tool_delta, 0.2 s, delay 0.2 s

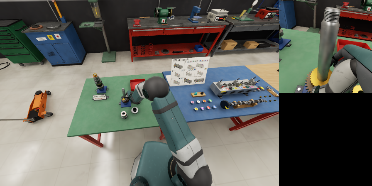R -138 749 528, -54 84 7, 12 0 99, 31, tips 15 15 124, 15 78 126, 6 44 67. Base. Camera 841, 0 79 62, 100 0 0

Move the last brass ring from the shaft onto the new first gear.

R532500450500500500485t501521496i502479496m500500497 B500500500
